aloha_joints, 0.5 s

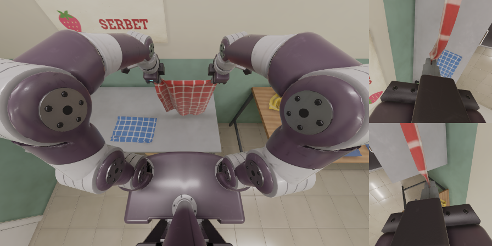R joints -10 -7 12 109 -7 41 -75, 444 -137 1323, 43 0 -90, 90 -1 43, 3. L joints -13 -5 10 110 -8 41 -73, 447 123 1324, 43 -1 -90, -90 1 -43, 3. Torso joints 872. Base. Head 0 62. Camera 7 0 1728, 47 0 -88, 0 -100 0
[-0.220, -0.081, 0.169, 1.914, -0.137, 0.707, -1.277, 0.03, -0.180, -0.122, 0.218, 1.904, -0.121, 0.708, -1.305, 0.03, 0.872, 0.000, 0.000, 0.000, 0.001, 1.083]

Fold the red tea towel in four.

[-0.218, -0.074, 0.170, 1.909, -0.136, 0.705, -1.279, 0.00, -0.180, -0.114, 0.218, 1.897, -0.121, 0.708, -1.305, 0.06, 0.872, -0.143, 0.002, -0.002, 0.001, 1.083]
